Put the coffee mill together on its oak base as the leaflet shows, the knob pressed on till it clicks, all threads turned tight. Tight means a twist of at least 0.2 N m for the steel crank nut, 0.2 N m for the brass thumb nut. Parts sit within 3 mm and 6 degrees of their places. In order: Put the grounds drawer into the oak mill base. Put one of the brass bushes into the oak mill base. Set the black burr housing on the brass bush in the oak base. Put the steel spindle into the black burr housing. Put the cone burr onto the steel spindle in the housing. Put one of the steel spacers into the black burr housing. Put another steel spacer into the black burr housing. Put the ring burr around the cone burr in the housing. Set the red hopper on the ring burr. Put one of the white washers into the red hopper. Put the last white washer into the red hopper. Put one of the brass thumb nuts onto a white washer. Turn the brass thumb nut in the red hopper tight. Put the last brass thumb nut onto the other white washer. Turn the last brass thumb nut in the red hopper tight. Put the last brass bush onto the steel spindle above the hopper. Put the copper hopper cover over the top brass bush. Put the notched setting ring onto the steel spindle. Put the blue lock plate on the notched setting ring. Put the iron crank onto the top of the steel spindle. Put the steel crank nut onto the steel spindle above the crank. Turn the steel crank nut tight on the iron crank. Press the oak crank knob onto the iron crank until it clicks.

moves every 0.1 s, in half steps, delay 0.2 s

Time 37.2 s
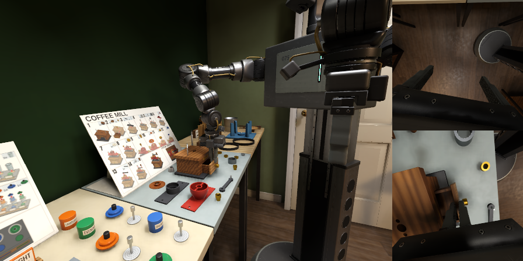C511 R518578454504600509590500456015e492473491 L559525324500600500565500576110e608432296

R500490500
R500472500
R502466500502482500500e501466488
R508480498506450498500e502472464
R510492496510424498500
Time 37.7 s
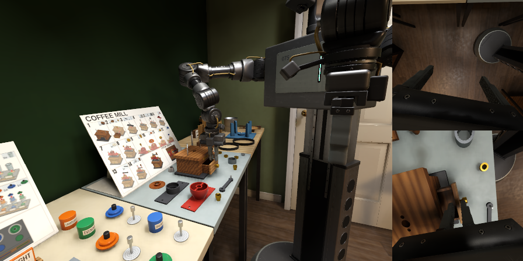C511 R518575454504600509590500457016e492472492 L559525324500600500565500576110e608432296

R510498496512414499500
R508500498512412501518
R506500496512414503500
R506500496512414505500e513496435
R506502494510414506500
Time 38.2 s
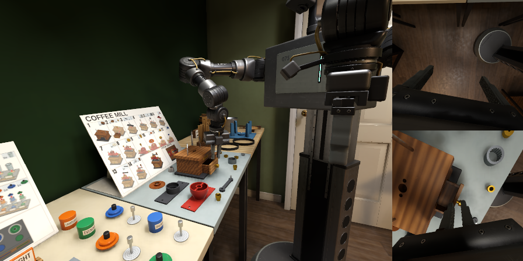C511 R520573453495598518597500525016e493468479 L559525323500600500565500576110e608432296

R506504494510416506500
R504506494508414508500e515512449
R502508494506432506500
R502508498502466504500
R500506500
